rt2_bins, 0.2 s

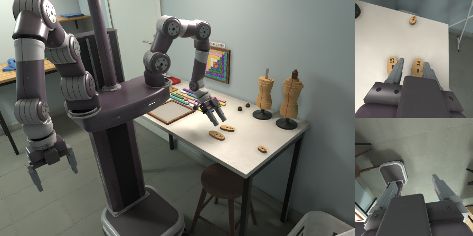R 307 -401 1005, 0 0 -100, 0 -100 0, 94. L 273 392 842, 71 0 -71, 2 -100 1, 52. Base. Camera 1003 -499 1514, -67 56 -49, 67 74 -6

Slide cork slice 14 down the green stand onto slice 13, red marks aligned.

0 128 128 128 128 128 128 0 128 117 120 130 133 123 114 128 128 128
